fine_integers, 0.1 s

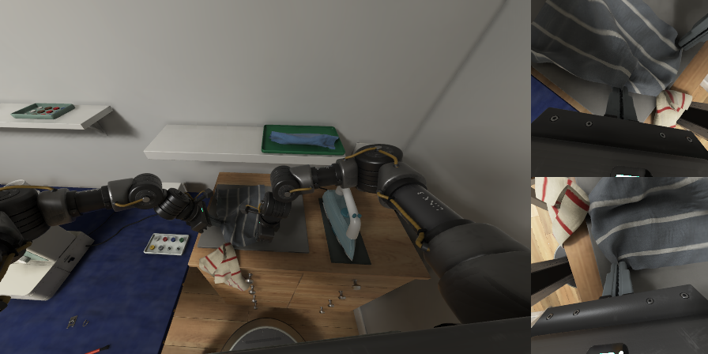R 445 -10 893, 3 27 -96, 99 -11 0, 2. L 508 151 909, 17 -46 -87, -94 -35 0, 2. Base. Head -5 45. Camera 131 -7 1524, 70 -6 -71, -9 -100 0
44518,-975,89336,-21931,-19613,-3023,172,50825,15054,90883,22901,-15921,5945,234,0,0,0,-874,7871

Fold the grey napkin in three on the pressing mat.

44429,-1044,89320,-21939,-19612,-3026,281,49409,16243,90967,24286,-14499,6063,312,7,0,-1,-869,7870
